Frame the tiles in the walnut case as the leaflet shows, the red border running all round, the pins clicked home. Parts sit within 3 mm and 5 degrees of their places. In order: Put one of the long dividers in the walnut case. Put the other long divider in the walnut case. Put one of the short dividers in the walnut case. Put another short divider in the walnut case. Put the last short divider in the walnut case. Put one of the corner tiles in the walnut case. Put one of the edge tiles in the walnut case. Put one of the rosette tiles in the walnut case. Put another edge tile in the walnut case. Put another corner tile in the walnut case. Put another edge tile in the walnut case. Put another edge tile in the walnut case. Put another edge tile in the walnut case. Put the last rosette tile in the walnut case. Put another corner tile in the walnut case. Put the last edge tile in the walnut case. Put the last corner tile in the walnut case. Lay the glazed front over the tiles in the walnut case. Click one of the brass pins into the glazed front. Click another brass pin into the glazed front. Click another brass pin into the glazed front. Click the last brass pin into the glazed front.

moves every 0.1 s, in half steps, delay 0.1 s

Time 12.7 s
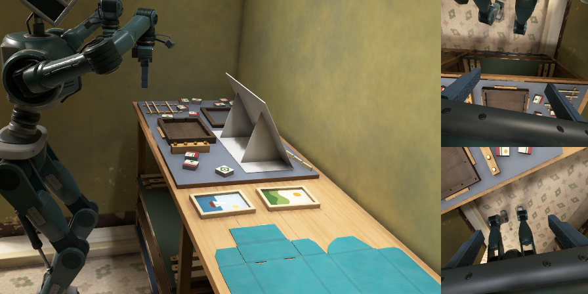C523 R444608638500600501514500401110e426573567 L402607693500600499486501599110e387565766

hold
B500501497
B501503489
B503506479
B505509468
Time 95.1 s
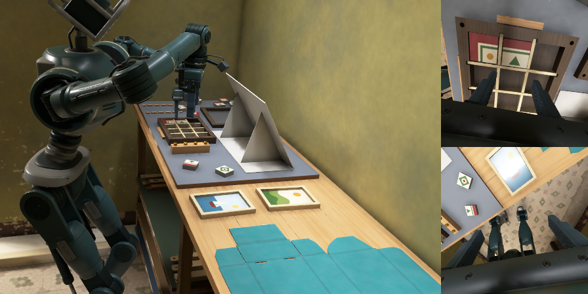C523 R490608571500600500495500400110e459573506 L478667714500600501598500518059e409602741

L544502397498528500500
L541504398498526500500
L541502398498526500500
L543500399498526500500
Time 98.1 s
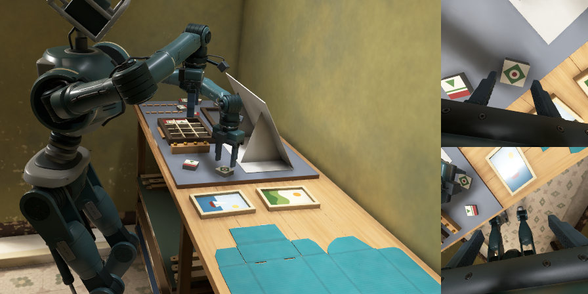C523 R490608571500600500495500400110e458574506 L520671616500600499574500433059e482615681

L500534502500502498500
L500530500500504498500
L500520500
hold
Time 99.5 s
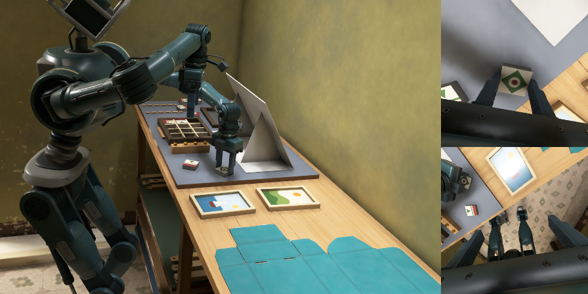C523 R490608571500600500495500400110e458574506 L520678616501600500572499431047e481617681

L493450515500496500500
L486436530500490500500
L474446558500482500500
L463468582500474502500
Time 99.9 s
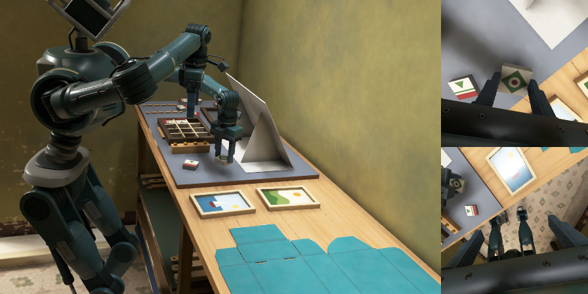C523 R490608571500600501495501400110e458574506 L517666623501600500578499437047e480611689

L458488595500470502500
L455496599502470500500
L453500601502470500500
L455502601500468502500
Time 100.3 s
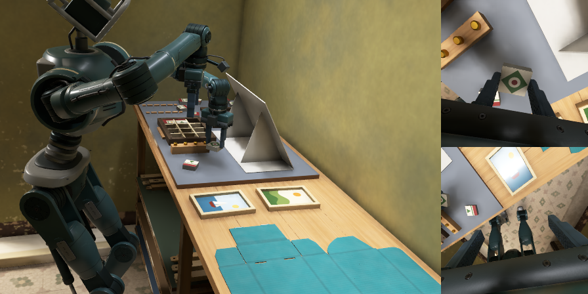C523 R490608571500600501495501400110e458574506 L509664641501600500588499453047e472611705

L454502603500468502500
L455500599502470500500
L455500599502470500500
L455500599500468502500
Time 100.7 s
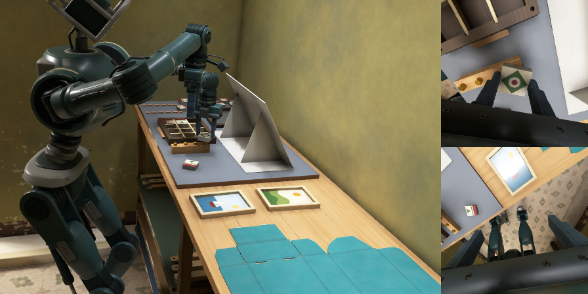C523 R490608571500600501495501400110e458574506 L499664663501600500597499475047e457610723

L455498599500468502500
L457498601502470500500
L457500601502470500500
L455500599502470500500
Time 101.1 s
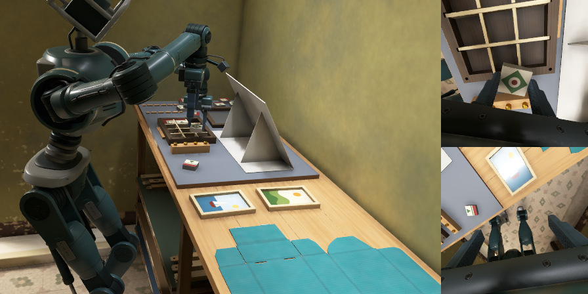C523 R490608571500600501495501400110e458574506 L488664688501600500600499502047e431607737

L457498597500470500500
L458500593500470500500
L460510586500472500500
L465522572498476502500
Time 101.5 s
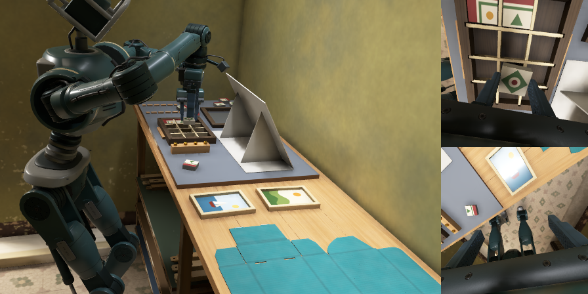C523 R490608571500600501495501400110e458574506 L479665709501600500597499524047e411603741

L479526545498486500500
L492524521500494500500
L499514506
hold
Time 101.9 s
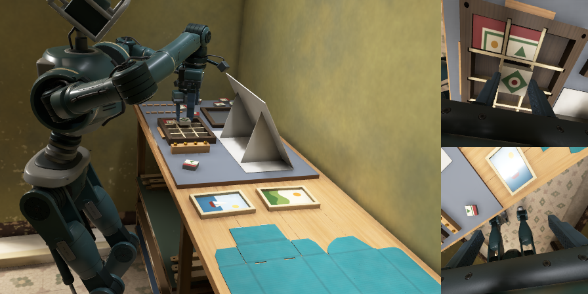C523 R490608571500600500495500400110e458574506 L476669715500600500595500530047e406602741

hold
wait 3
L500500498
hold
hold
